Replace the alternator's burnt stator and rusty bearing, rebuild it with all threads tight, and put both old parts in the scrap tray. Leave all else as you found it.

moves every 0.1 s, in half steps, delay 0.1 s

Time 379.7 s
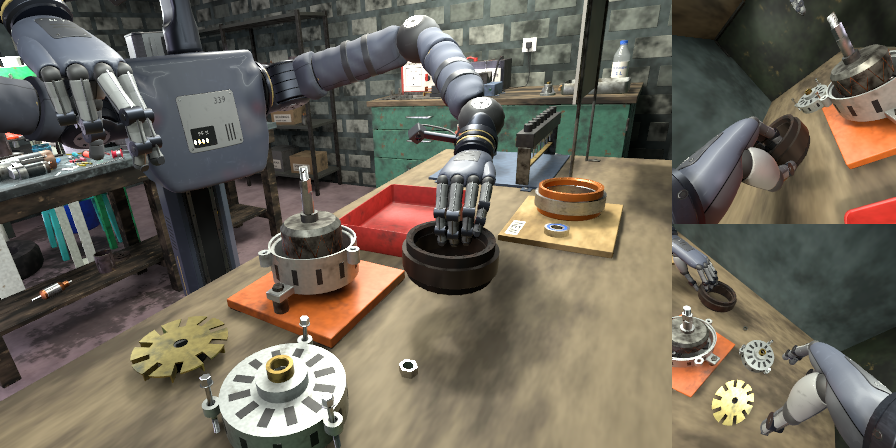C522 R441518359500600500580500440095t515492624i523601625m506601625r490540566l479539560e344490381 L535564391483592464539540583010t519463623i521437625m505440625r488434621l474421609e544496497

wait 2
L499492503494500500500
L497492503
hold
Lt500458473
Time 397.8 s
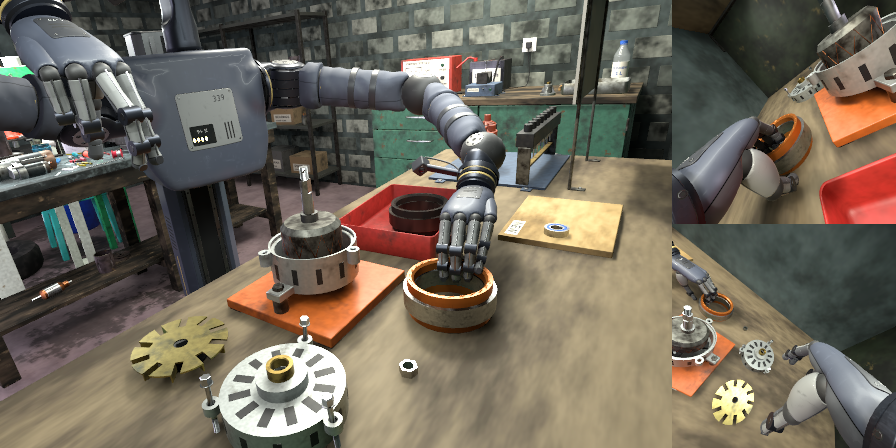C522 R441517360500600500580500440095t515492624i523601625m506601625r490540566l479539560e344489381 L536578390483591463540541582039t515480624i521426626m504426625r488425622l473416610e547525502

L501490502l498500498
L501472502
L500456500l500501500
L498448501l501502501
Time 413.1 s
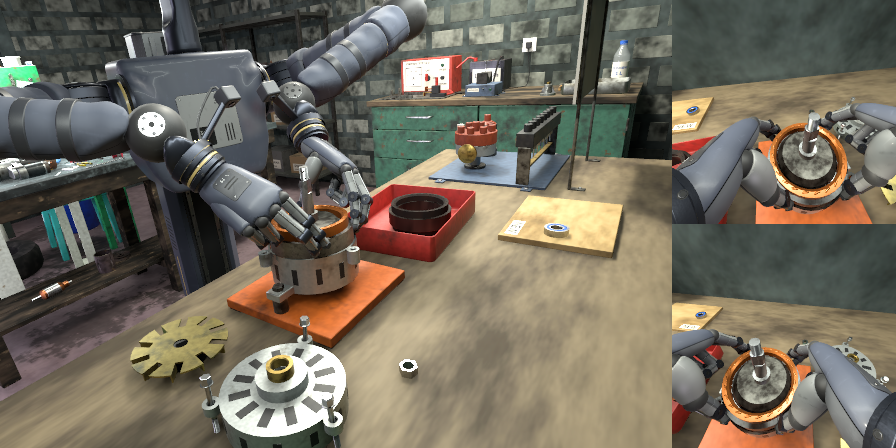C522 R479557388537584540570504429087t496499622i520604624m503597625r490543556l478541551e366504371 L489557401474584453410497544087t497502622i520396624m504402625r490457556l478458551e534485483

hold
hold
R499504509t517543499 L492500501
R485500495 L501496515
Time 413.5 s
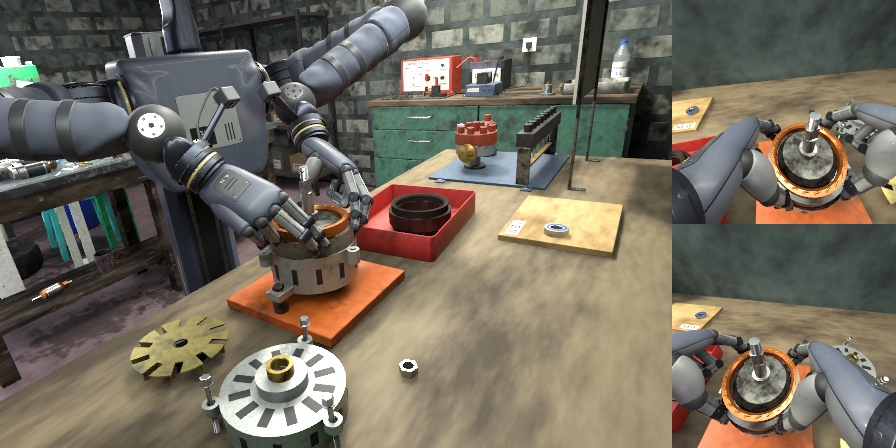C522 R479557387537584540570503429087t497499622i520604624m503597625r490543556l478541551e366505371 L490557401474584453410497544087t498502622i520396624m505402625r490457556l478458551e535485483

R481498488501496497500 L505496519
R481496490498496494500t513533499i500476502m501485499 L502496518496504499500t513464497i499526501m500515498
R483498489498496494500t515532492i501466497m501478496 L502498516495504498500t515466491i500535496m500523496
R485500488498496494500t513520495i501474498m500485498e479498506 L503500514494502496500t513479494i500528498m500515498
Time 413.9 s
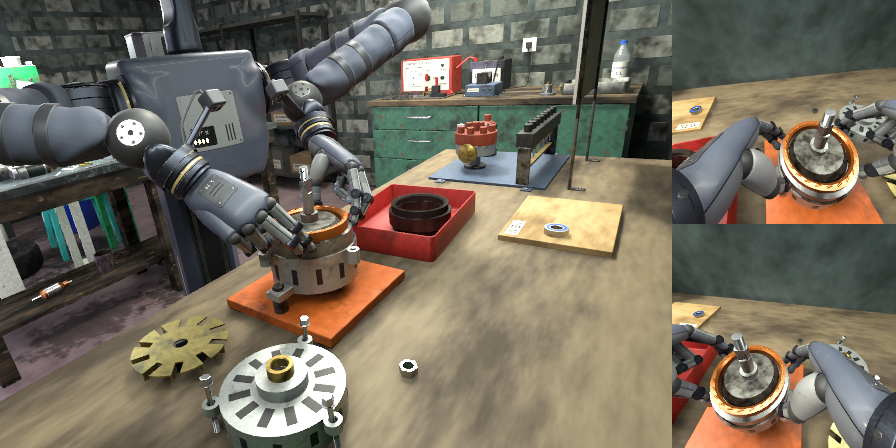C522 R475557383537583541571502430050t503521624i521592626m506580624r490543556l478541551e360506372 L492557406473584452411497546046t503476624i522408626m506422624r490457556l478458551e538486489

R492500495t508501500i501487499m500499501r500499502l500500501 L500498506t510498501i501516500m500501502r500501502l500501501e506508506
Rt503471507i501511502m500522505r500498506l501498505 Lt505530508i502491502m501477505r500501503l501502505e504508501
R496498508t503460506i502523501m500533503r500498505 Lt503543506i502478500m501466503r500502508
Rt503460500i501521499m500526500r500498507l501498506 Lt505543500i502478498m500473500r500501505l501502506
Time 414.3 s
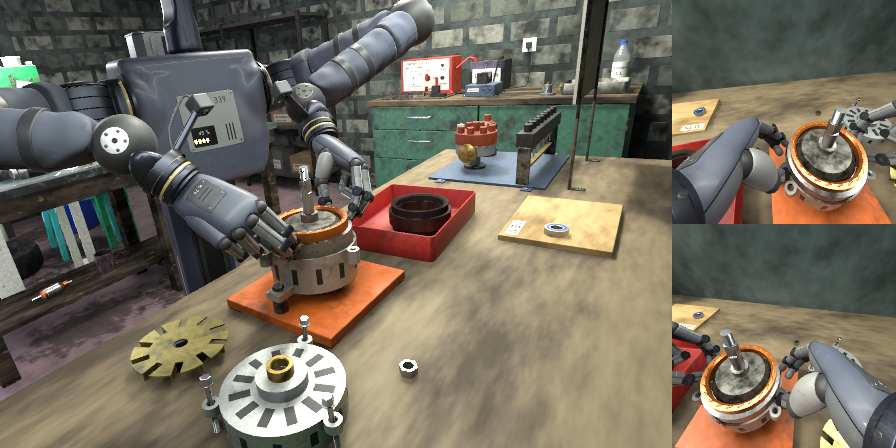C522 R474557381539583540572500431033t512529624i522579626m506575625r490542558l478541553e357505372 L493557408475583451411500546029t510468623i522421627m506426625r490458558l478459553e539487491

Rt502477497i501514497r500499505 L497502499t504527497i501484497l500501504
Rt500491498i500504499r500499503l500500503 Lt502510498i500495499r500500502
Rt500499500i500504499r500500502 Lt500501500l500500502
Ri500502499r500500501 Lt500497501i500502501r500500502
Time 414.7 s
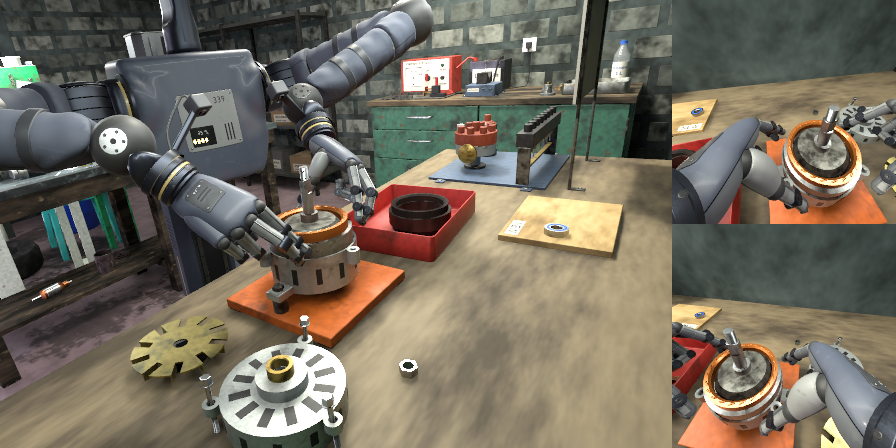C522 R473557381539583541573500431094t515491624i523599626m506601625r490540565l479539559e357505372 L492557407474583451411500546096t516511624i524396625m506399625r490459563l478461558e539487490

Lr500501501
Lt500499500i500501500r500501501
Lr500501501
hold
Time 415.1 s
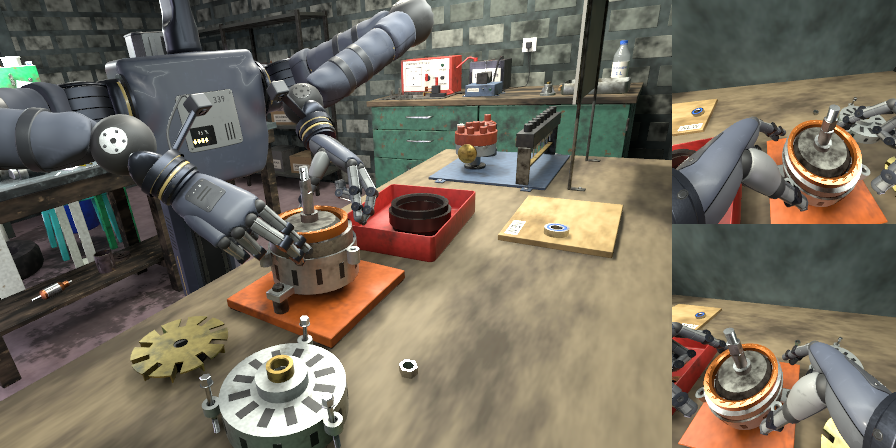C522 R473557381539583541573500431094t515492624i523601625m506601625r490540566l479539560e357505372 L492557408474583451411500546094t515508624i524399626m506399625r490459565l478461560e539487490

R500494500 L500496500t500496500i500503500m500504500
R500474500 L500474500t500487500i500512500m500512500
R500452500 L500450500m500512500
R499440503 L501436502t500489500i500510500m500512500e492460524
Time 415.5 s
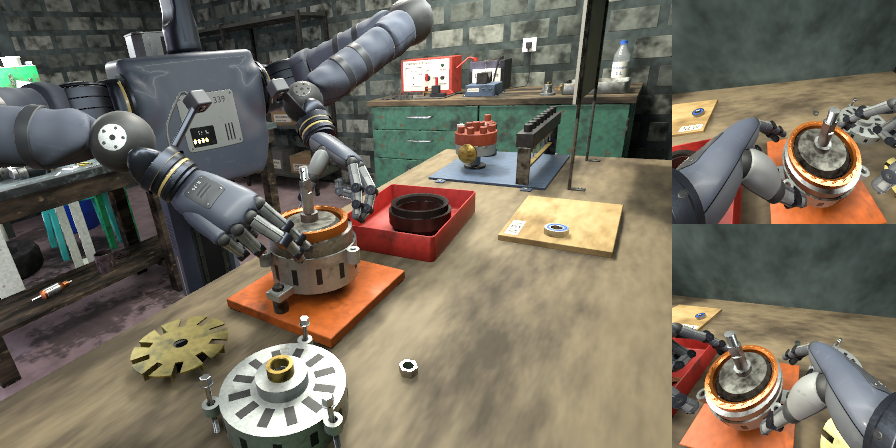C522 R473555381539583541573500431094t515492624i523601625m506601625r490540566l479539560e357504373 L492555408474583451411500546083t515502625i524404626m506404625r490460566l479461560e539486491

R499434503 L501432502t500495500i500501500m500503500e491456527
R500434500 L499430498t501477498i499511499m500511498r500500498l500499498e491460527
R499434498 L499430498t500496500i500503500m500504500r500500501l501500500e491464527
R497434497 L504432501502502499500i500503500r500500501e492468531
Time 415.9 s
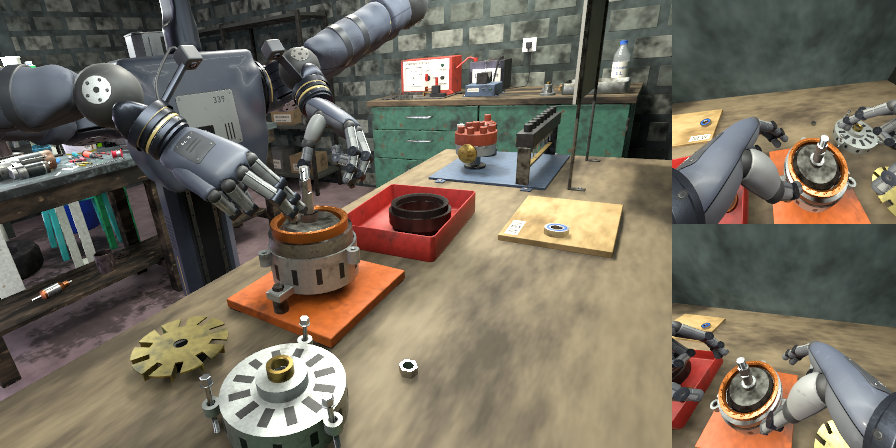C522 R473541381539583541573500431094t515492624i523601625m506601625r490540566l479539560e356499374 L492540408474583451411500546057t515487624i524415626m506416625r490460565l478461559e537477497

R489436493498500501500 L514440503l500500501e498476535
R474448482490498508500 L545472507504508494500e515500548
R460462472481496518500 L578504510509516490500e527524558
R463476473481494518500 L581522511509516490500e526530554
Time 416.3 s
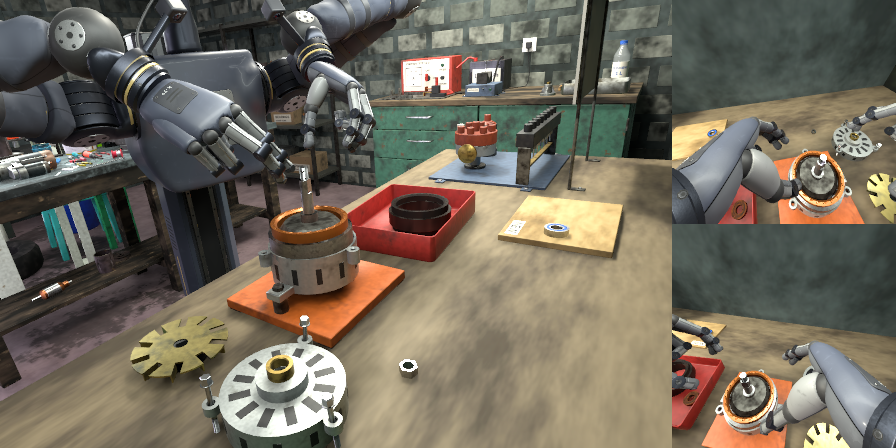C522 R470528379537585538573499432094t515492624i523601625m506601625r490540566l479539560e354495375 L497529408475584453413501549055t515488624i524417626m506418625r490460566l479461560e537473505

R468484477484496514500 L567524510507512491500
R468488477487496511500 L555522510507510491500
R467488478487496511500 L552522509506510494500
R469490479487496511500 L554522508506510494500
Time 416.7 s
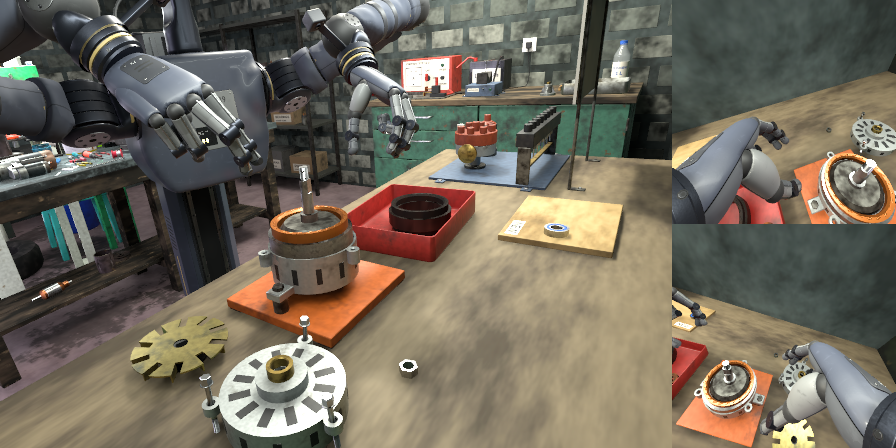C522 R462524373525593528575499434094t515492624i523601625m506601625r490540566l479539560e351493377 L512534411476589461419503558055t515488624i524417626m506418625r490460566l478461560e542479514

R472490480487496511500 L556522507506510494500
R472488480487498511500 L556522507505512492500e506512521
R469488479487498511500 L554522508507510491500
R469490479487496511500 L552520509508510493500
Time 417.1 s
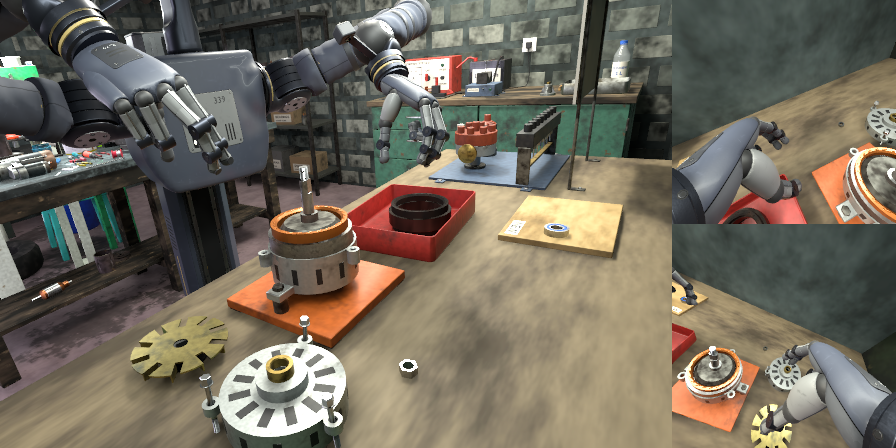C522 R455521368517597519577499436094t515492624i523601625m506601625r490540566l479539560e348492378 L524539413478592468424504565055t515488624i524417626m506418625r490460566l478461560e544484520

R470490481485496512500 L555522510506510494500
R472490480486496514500 L557522509505510492500
R472490480488496513500e492490507 L557522509505510492500
R475492484490498508500 L554522508506510494500
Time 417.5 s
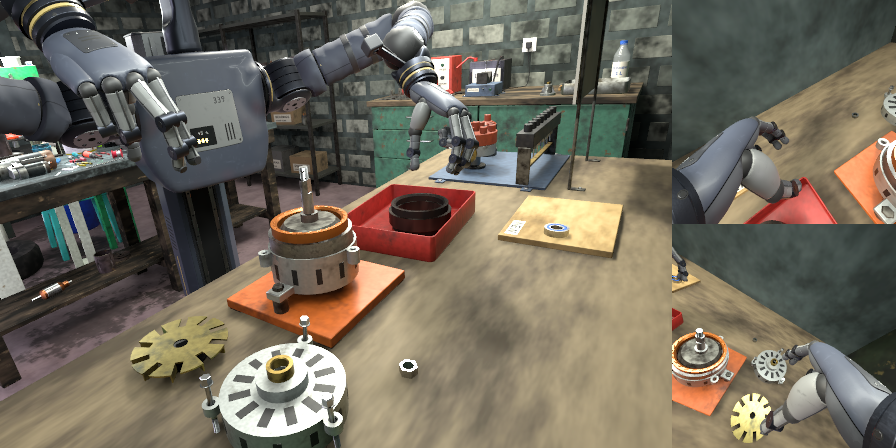C522 R448519364508599509579499439094t515492624i523601625m506601625r490540566l479539560e346491379 L537544415481595474430505571055t515488624i524417626m506418625r490460566l478461560e545487524

R478494487492498507500 L552522509506510494500
R483496489492498507500 L552522509507510491500e501504504
R486494490494498506500 L554522508507510491500
R492498495 L554522508506512494500
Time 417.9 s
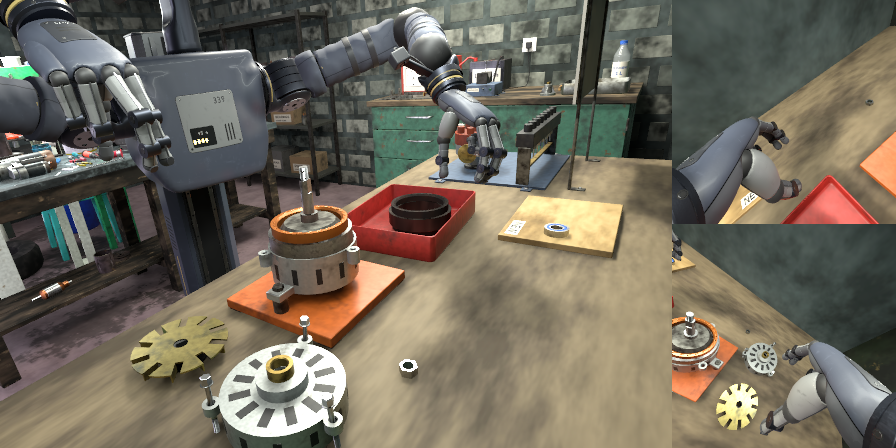C522 R443518360502600502580500440094t515492624i523601625m506601625r490540566l479539560e345490380 L548549418484597481436505577055t515488624i524417626m506418625r490460566l478461560e546490526

R497500497498500501500 L554524508506512494500
R500500500 L556522507505510492500
L554522508505510492500
L554520508508510493500
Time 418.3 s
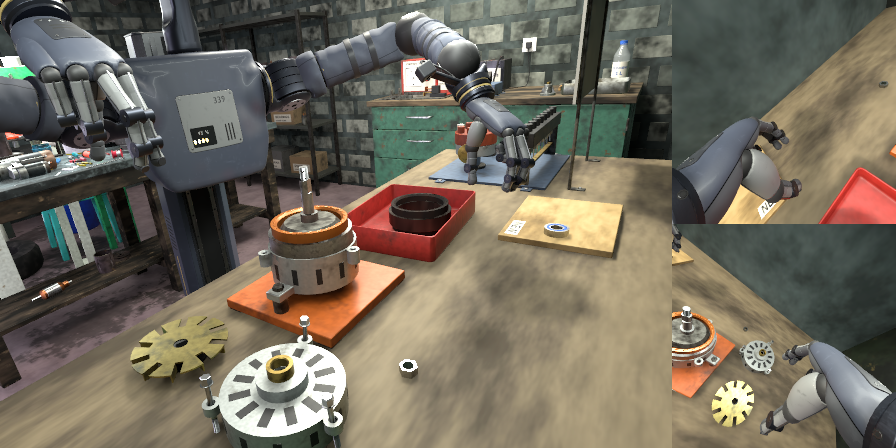C522 R442518359500600500580500440094t515492624i523601625m506601625r490540566l479539560e344490381 L561554419488598487443504582055t515488624i524417626m506418625r490460566l478461560e547493525

L554522508508510493500
L554522508505510492500e503510490
L555524510505512492500e502510489
L566528512507514491500
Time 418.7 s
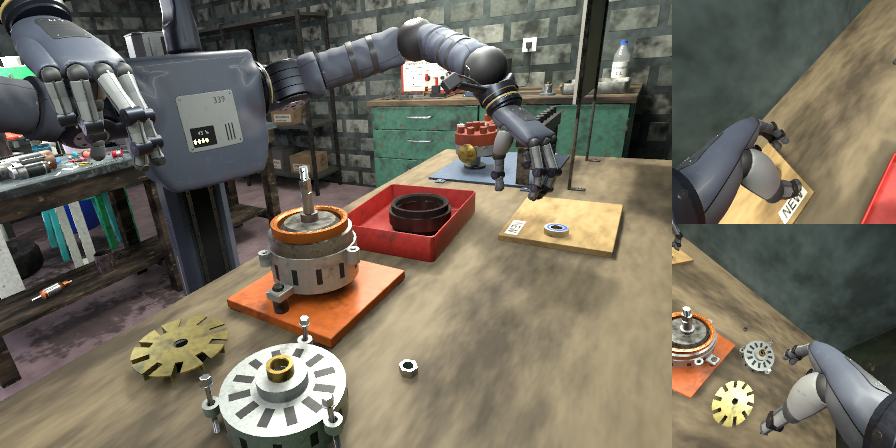C522 R442518359500600500580500440094t515492624i523601625m506601625r490540566l479539560e344490381 L573559422492599493450503586055t515488624i524417626m506418625r490460566l478461560e548496523

L577530513509514490500
L565526509507512491500
R500500500 L543518506505508492500
L520508503502504495500
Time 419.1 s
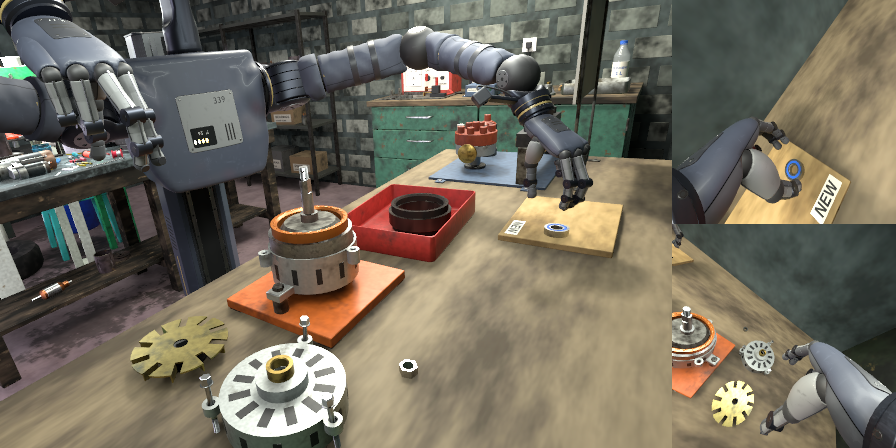C522 R442518359500600500580500440094t515492624i523601625m506601625r490540566l479539560e344490381 L588565424498600499459500591055t515488624i524417626m506418625r490460566l478461560e549501519

hold
hold
hold
L504520501
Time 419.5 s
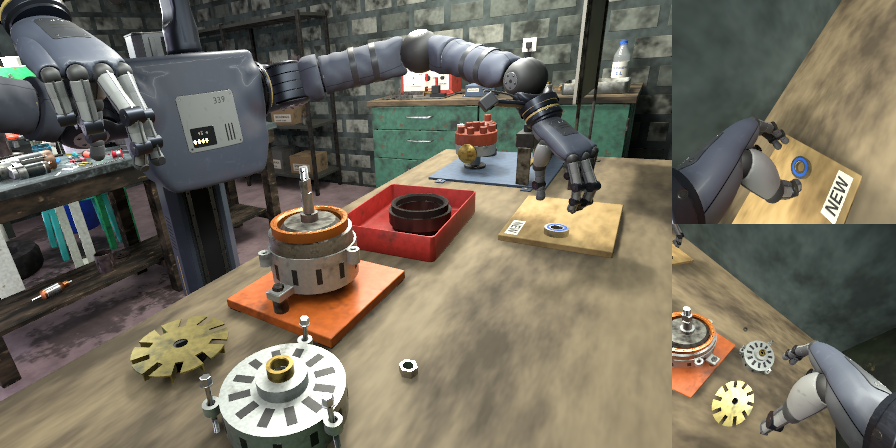C522 R441518359500600500580500440094t515492624i523601625m506601625r490540566l479539560e344490381 L590566425500600500460500592055t515488624i524417626m506418625r490460566l478461560e549502518

L507538502
L507544502
L506540500500500500500
L502536499e502510487
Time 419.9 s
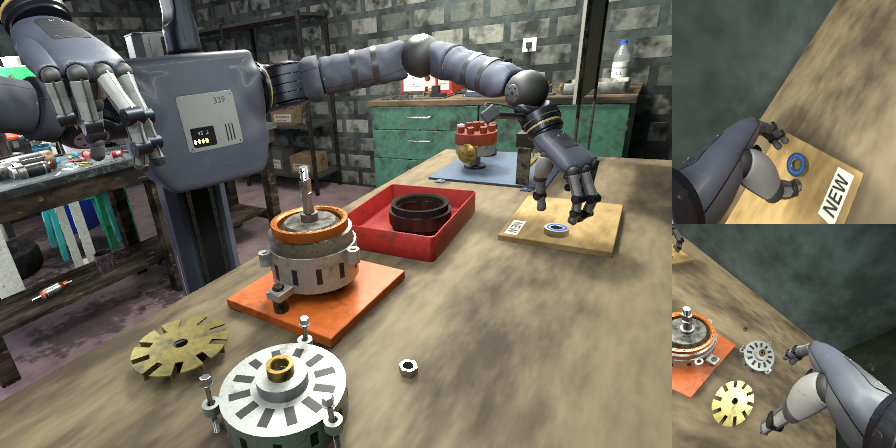C522 R442518359500600500580500440094t515492624i523601625m506601625r490540566l479539560e344490381 L592572425500600500460500592055t515488624i524417626m506418625r490460566l478461560e549505517

L500532500
L500518500
hold
hold
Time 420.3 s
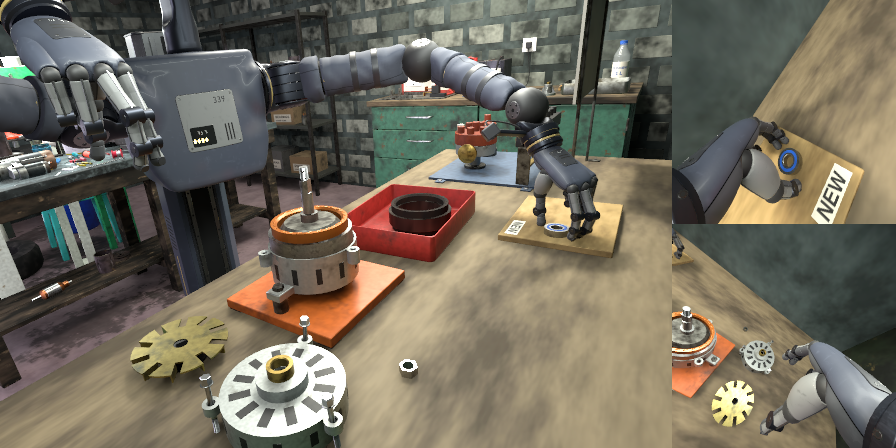C522 R441518359500600500580500440094t515492624i523601625m506601625r490540566l479539560e344490381 L592579425500600500460500592055t515488624i524417626m506418625r490460566l478461560e549507515

Lt500495500i500504500m500504500
Lt500494500i500505500m500505500
Li500505500m500505500
Lt500496500i500505500m500505500
Lt500496500i500505500m500505500
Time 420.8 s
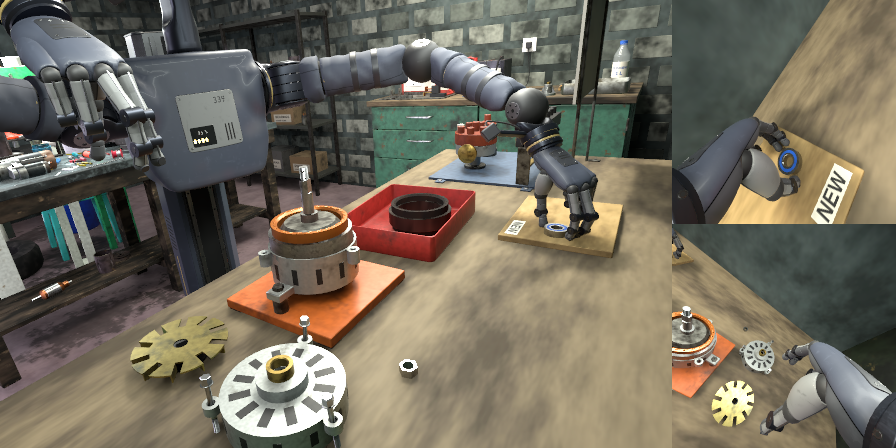C522 R441518359500600500580500440094t515492624i523601625m506601625r490540566l479539560e344490381 L592579425500600500460500592046t515483625i524422626m506423625r490460566l478461560e549507515

Lt500496500i500506500m500505500
Lt500496500i500506500m500505500
Lt500496500i500506500m500505500
Lt499500500i500501500m500505500
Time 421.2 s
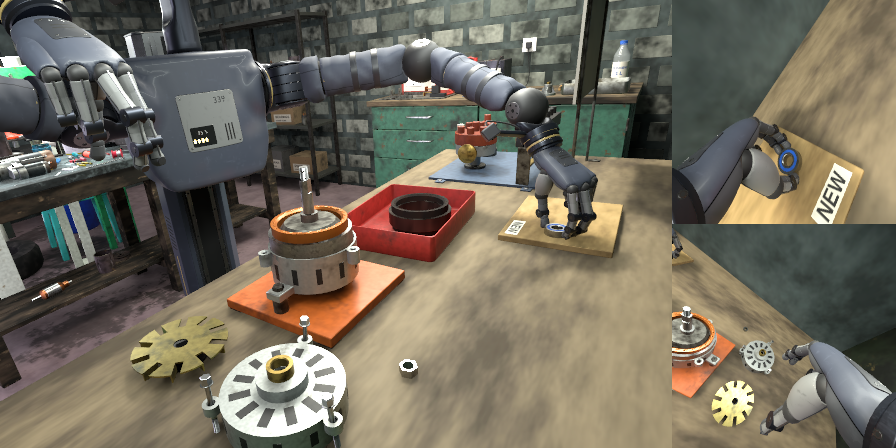C522 R442518359500600500580500440094t515492624i523601625m506601625r490540566l479539560e344490381 L592579425500600500460500592036t515479625i524428626m506429625r490460566l478461560e549507515

Lt500495499i500503499m500502499r500500499
Lt501486497i499506498m500504498r500500497l501500497
Lt502478495i499510498m500507497
Lt502479495i499510498m500508497r500500497
Lt502479495i499511498m500509497r500500497l501500497
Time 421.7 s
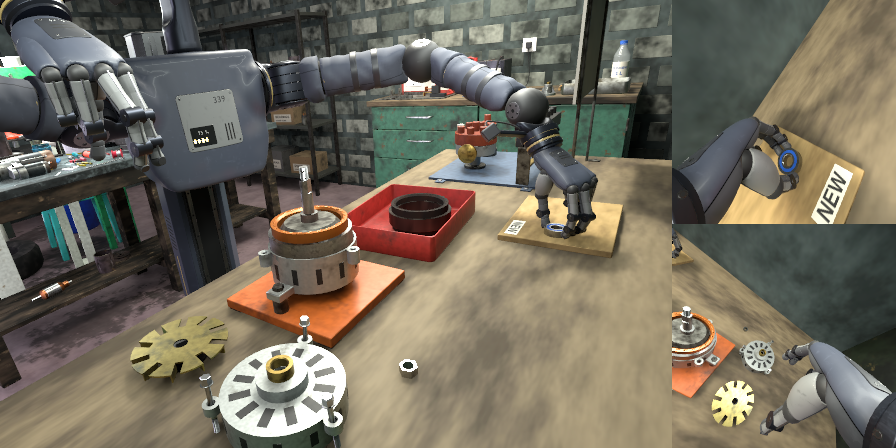C522 R442518359500600500580500440094t515492624i523601625m506601625r490540566l479539560e344490381 L592579425500600500460500592033t515478624i524430625m506431625r490460564l479461558e549507515

Li499512497r500500497
Lr500500497l500500498
Lr500500497l500500498
L500496500
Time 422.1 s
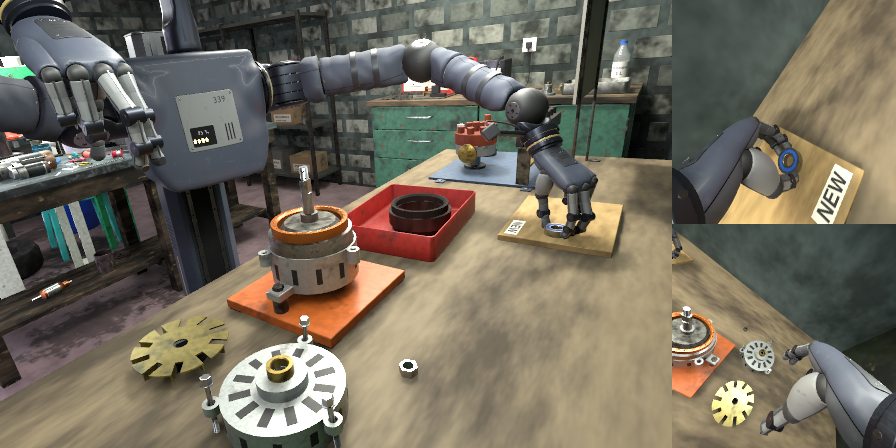C522 R442518359500600500580500440094t515492624i523601625m506601625r490540566l479539560e344490381 L592579425500600500460500592032t515478624i524430626m506431625r490460560l479461555e549507515

L498474501i498511497r500499498l500499498
L493450498
L474438492
L453440487500502500500r499499499l500499499
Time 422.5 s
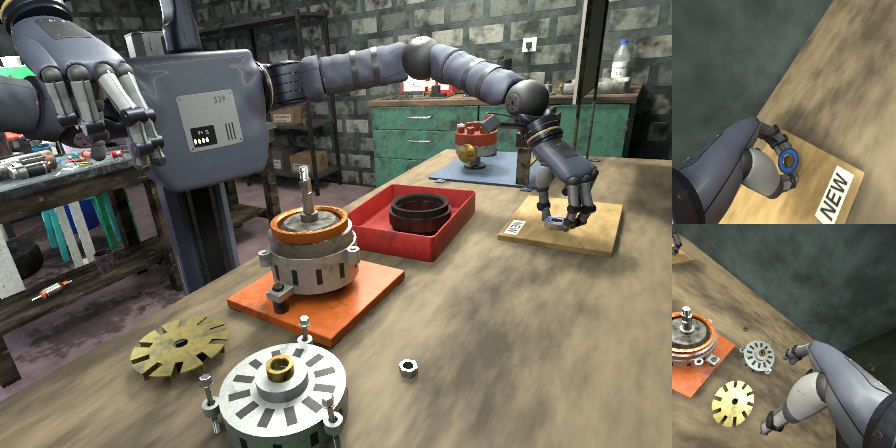C522 R442518359500600500580500440094t515492624i523601625m506601625r490540566l479539560e344490381 L591574425500600500460500592032t515478624i524430625m506431625r491460558l479460552e549505517

L446454486
L445468484e494468502
L445474484r500499499l500499499e494470500
L445474484500502500500e495476498
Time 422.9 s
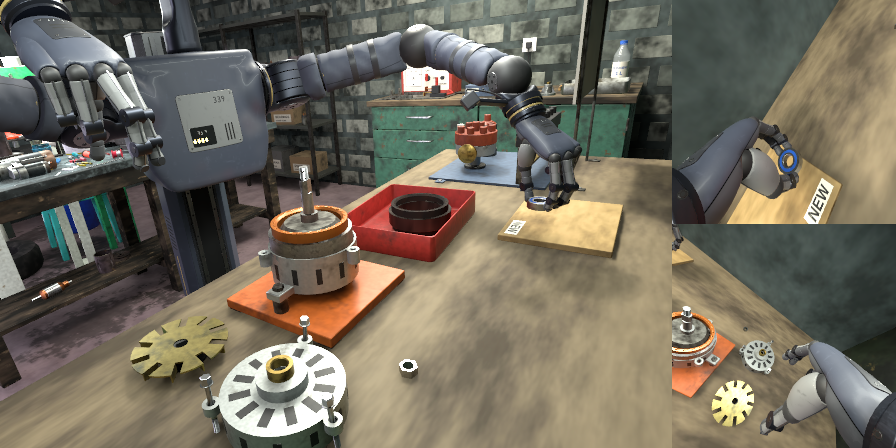C522 R441518359500600500580500440094t515492624i523601625m506601625r490540566l479539560e344490381 L580564422500600500461500592032t515478624i524430625m506431625r490459557l478459552e548498519

L446474486e495478498
L446474486501502502500e494478496
L445474484501502502500
L445474484
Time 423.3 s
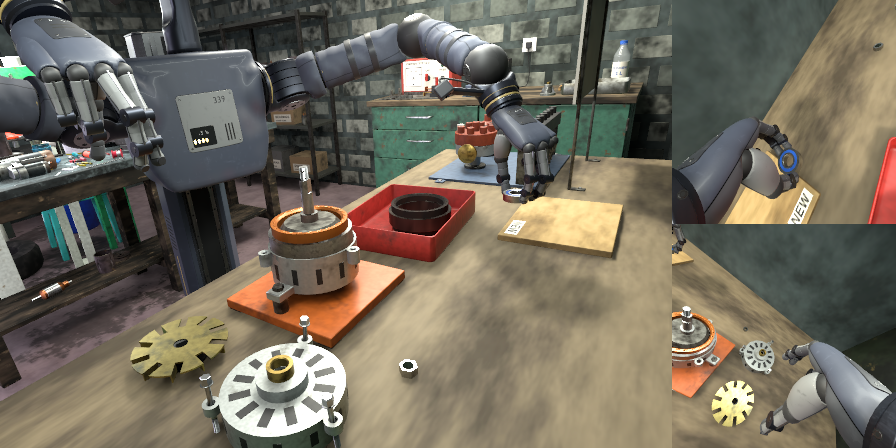C522 R442518359500600500580500440094t515492624i523601625m506601625r490540566l479539560e344490381 L569558418500600500462500593032t515478624i524430625m506431625r490458556l478458551e547493518

L446472486500502500500
L444472486
L443474484e491474486
L445474484500502500500e490474484
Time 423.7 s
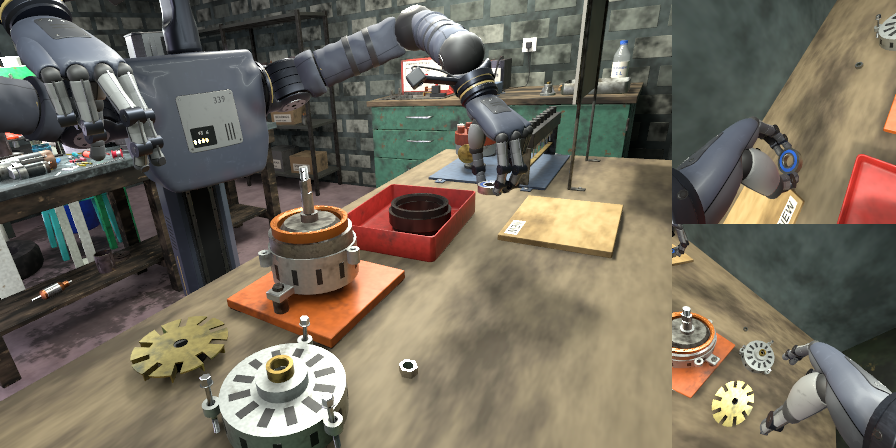C522 R442518359500600500580500440094t515492624i523601625m506601625r490540566l479539560e344490381 L557552415500600500463500593032t515478624i524430625m506431625r490458556l478458551e546489516

L447474483e490476484
L446474486
L446474486
L446472486500502500500
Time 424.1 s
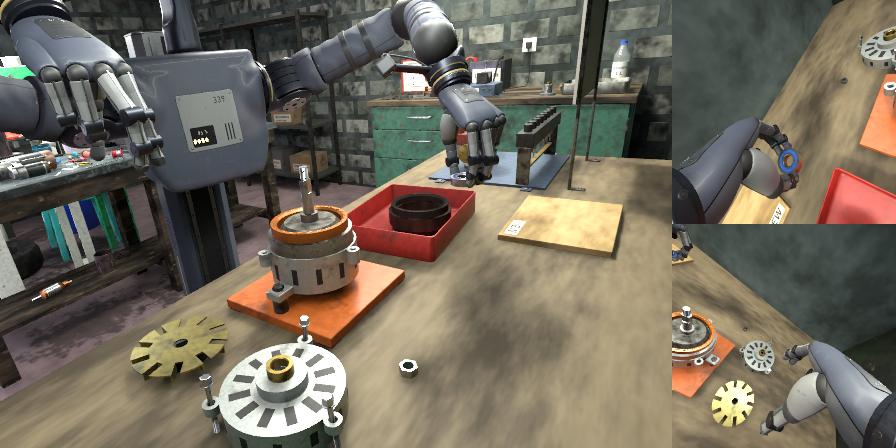C522 R442518359500600500580500440094t515492624i523601625m506601625r490540566l479539560e344490381 L545547411500600500464500593032t515478624i524430625m506431625r490458556l478458551e544483513

L446474486
L445474484501502502500
L445474484e483472476
L446474486
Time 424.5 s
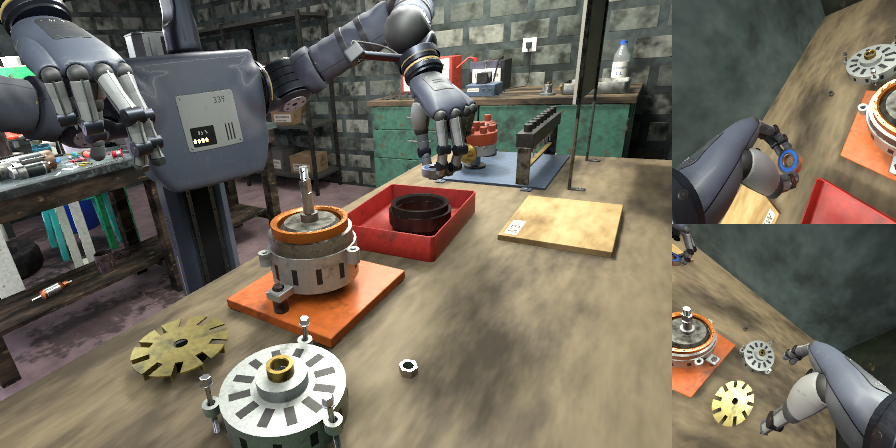C522 R442518359500600500580500440094t515492624i523601625m506601625r490540566l479539560e344490381 L533541408500600501465500594032t515478624i524430625m506431625r490458556l478458551e541479508

L446472486500502500500
L446472486
L445474484
L445476484
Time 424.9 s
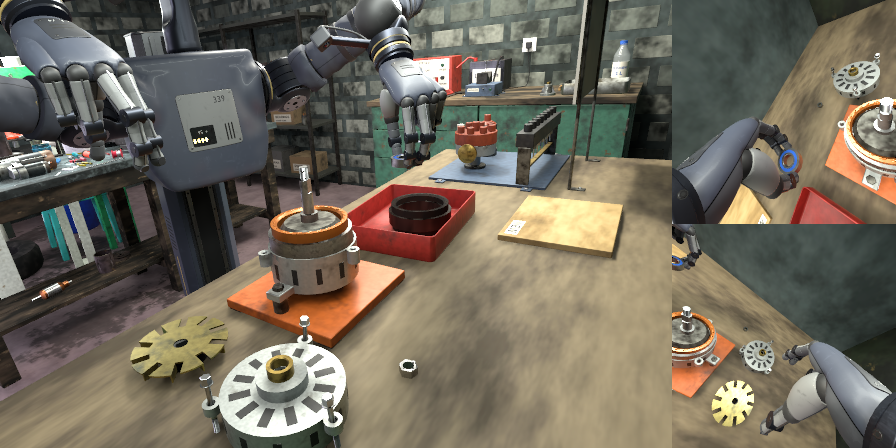C522 R441518359500600500580500440094t515492624i523601625m506601625r490540566l479539560e344490381 L521535404500600501466499594032t515478624i524430625m506431625r490458556l478458551e537474503

L445476484500502500500e474474475
L443478484
L443478484
L441478485498502501500
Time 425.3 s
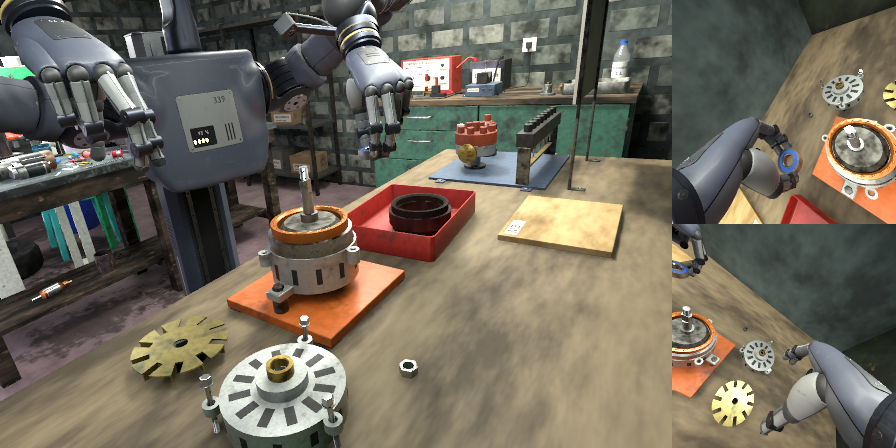C522 R441518359500600500580500440094t515492624i523601625m506601625r490540566l479539560e344490381 L509530401500600501467499594032t515478624i524430625m506431625r490458556l478458551e532469497

L424484478
L408490476500502500500e452474449
L419496476e454476455
L441498483500502500500
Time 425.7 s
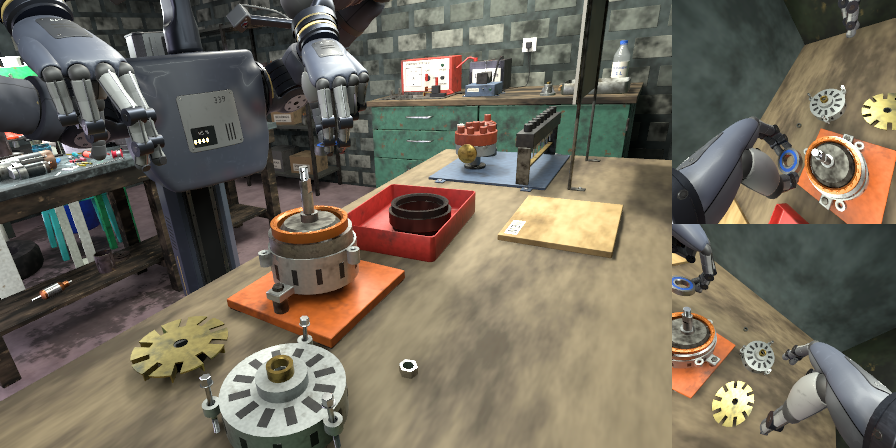C522 R442518359500600500580500440094t515492624i523601625m506601625r490540566l479539560e344490381 L492527396500600500468500595032t515478624i524430625m506431625r490458556l478458551e524464489

L472498493
L496498499
hold
hold
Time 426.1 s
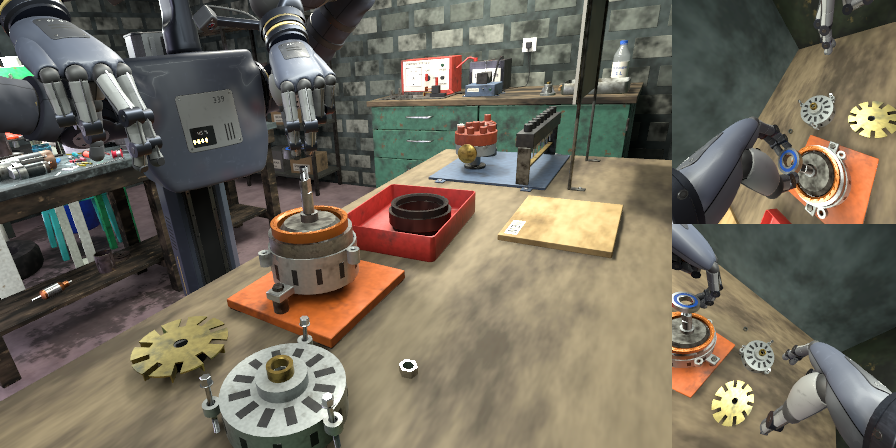C522 R441518359500600500580500440094t515492624i523601625m506601625r490540566l479539560e344490381 L485527394500600500469500595032t515478624i524430625m506431625r490458556l478458551e520462484

L499510498
L500520500
L502522499
L502520499
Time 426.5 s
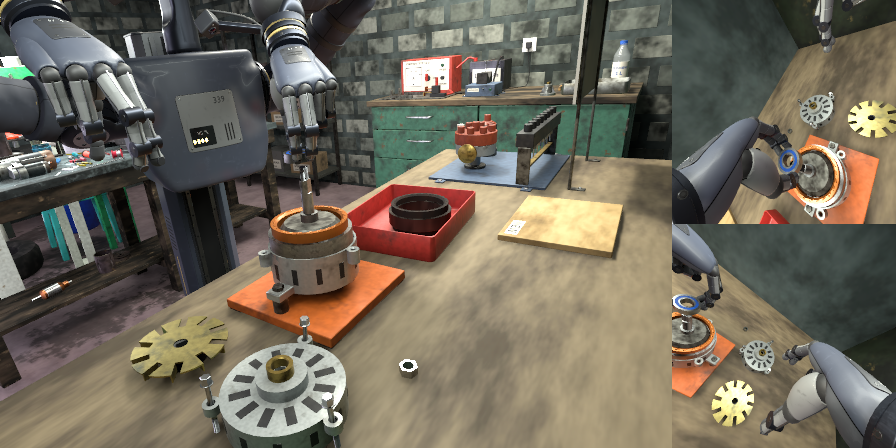C522 R441518359500600500580500440094t515492624i523601625m506601625r490540566l479539560e344490381 L484529393500600500469500595032t515478624i524430625m506431625r490458556l478458551e520463484

L500518500
L498516501
L498516501
L500518500
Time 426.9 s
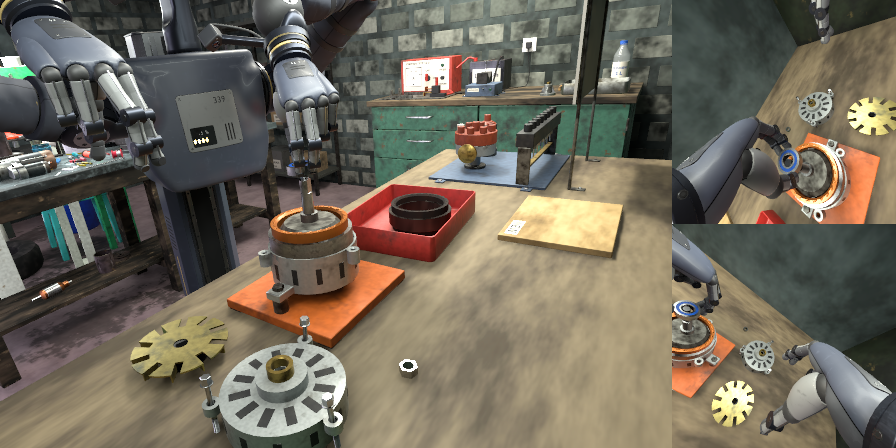C522 R442518359500600500580500440094t515492624i523601625m506601625r490540566l479539560e344490381 L485533393500600500469500595032t515478624i524430625m506431625r490458556l478458551e521465482

L500518500t503479494r500499500
L500516500e496500495
L498512501
hold
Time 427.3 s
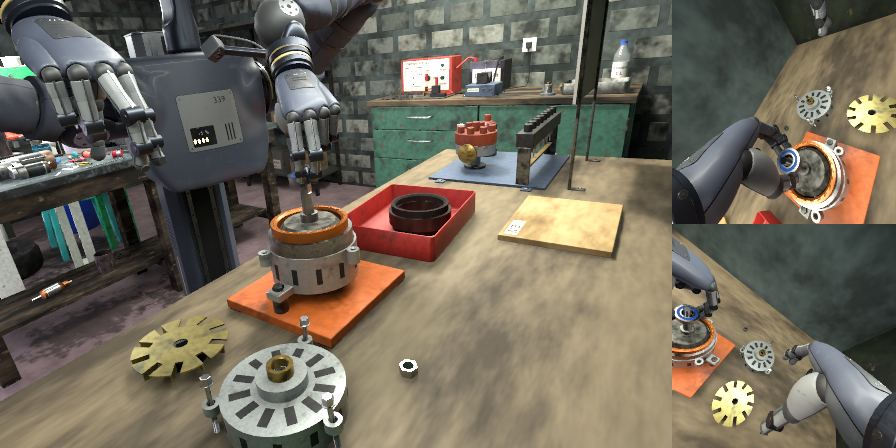C522 R442518359500600500580500440094t515492624i523601625m506601625r490540566l479539560e344490381 L485536393500600500469500595032t515478624i524431625m506432625r490457556l478458551e521465482

hold
L500508500
Lt504473493i498514497m500511497
L500506500t506458483i497522493m499519493r500500501l501501501
L500504500t505461485i497520494m499517493l500500501
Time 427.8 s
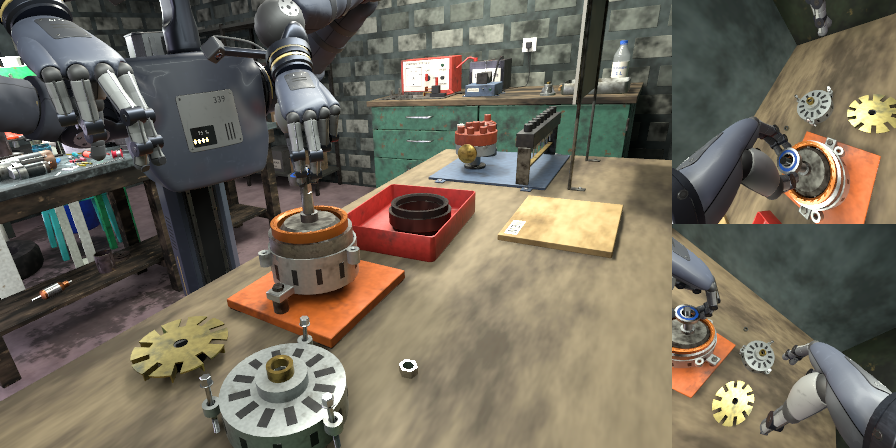C522 R441518359500600500580500440094t515492624i523601625m506601625r490540566l479539560e344490381 L485536393500600500469500595031t515477624i524430625m506432625r490457556l478458551e521465482

Lt501486497i499507498m500506498r500500499l500499500
Lt500502500i501499500m501499500r500500499l500499499
Lt500503500i501498500m501497500
L498504501t500503500i500497500m500496500
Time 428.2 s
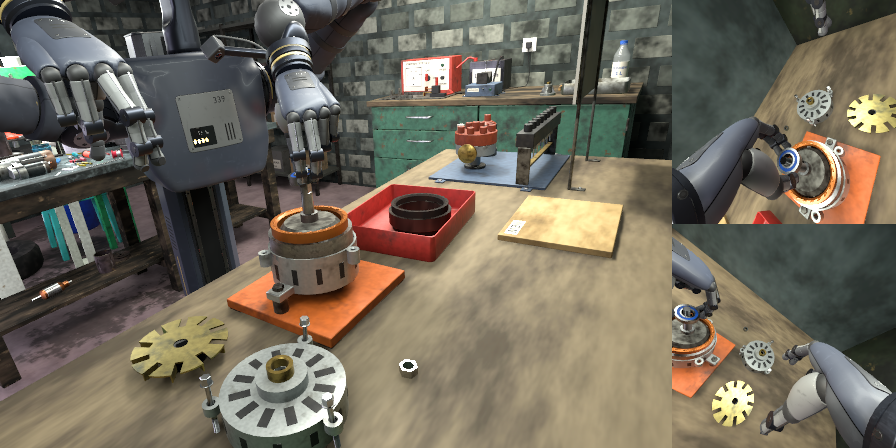C522 R441518359500600500580500440094t515492624i523601625m506601625r490540566l479539560e344490381 L485536393500600500469500595034t515479624i524429625m506431625r490457556l478457551e521465482

Lt500504500i500496500m500496500
L500498500t500504500i500495500m500494500r500500503l500501501
Lt500502500r500501504l500502503
Lr500502507l501503506
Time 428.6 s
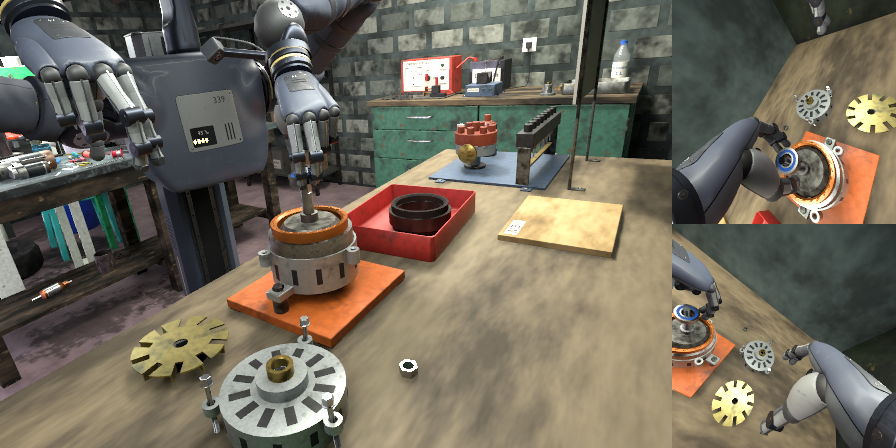C522 R441518359500600500580500440094t515492624i523601625m506601625r490540566l479539560e344490381 L485536393500600500469500595044t515483624i524424626m506424625r490458558l478458551e521465482

Ll500501503
L500498500m500500501r499500503l501502503
L499488503r500500502l501501503
L499478503r500500502
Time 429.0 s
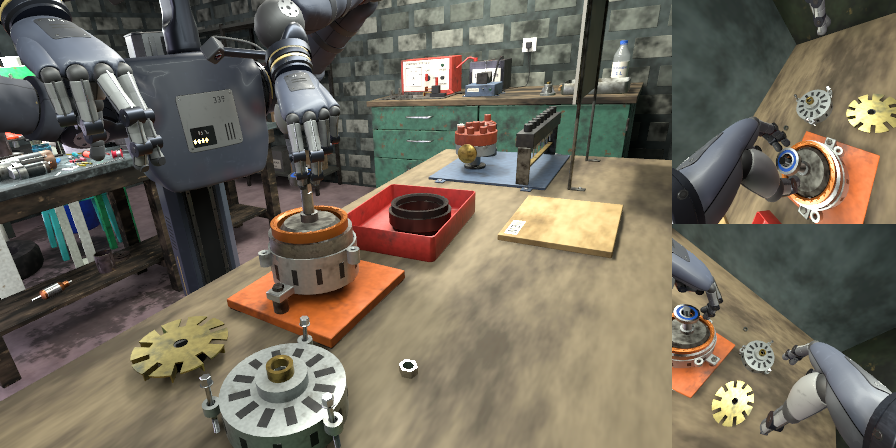C522 R441518359500600500580500440094t515492624i523601625m506601625r490540566l479539560e344490381 L485536393500600500469500595046t515484624i524423626m506423625r490459563l479461556e521465482

L499474503
L499476503r500500501l500500501
L501486502
hold
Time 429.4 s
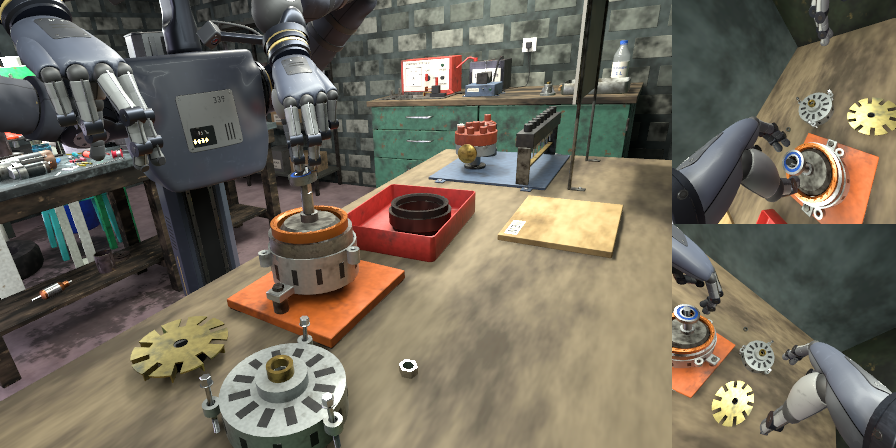C522 R441518359500600500580500440094t515492624i523601625m506601625r490540566l479539560e344490381 L485531394500600500469500595046t515484624i524423626m506423626r490459565l479462559e521464483

L500500500
Lt500496500i500505500m500505500
Lt500488500i500512500m500513500
Lt500488500i500513500m500512500
Lt500491500i500506500m500506500
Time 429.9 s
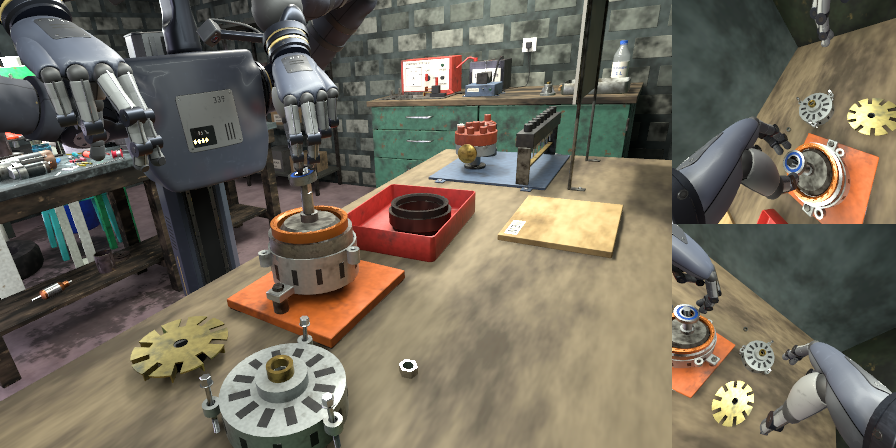C522 R441518359500600500580500440094t515492624i523601625m506601625r490540566l479539560e344490381 L485531394500600500469500595030t515476624i524431626m506432626r490459566l479462559e521464483

Lt500497500i500503500m500503500
Lt500498499i499503499m500503499
L500502500t501486496i499509498m500509497r500500498l500499499
L500508500t500496499i499503499m500503499r500501500l500499500
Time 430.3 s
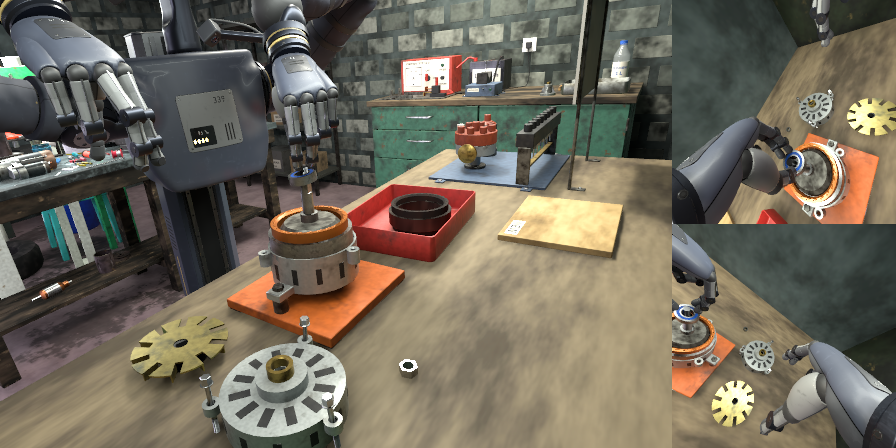C522 R441518359500600500580500440094t515492624i523601625m506601625r490540566l479539560e344490381 L485531394500600500469500595017t515470624i524438625m506438625r490459566l479462559e521464483

L500516500t501488497i499505499m500505498r500500498l500499499
L500520500t499507502i501495501m500495501r500500501l500500501
L500520500
L501526502t499509503m500493503
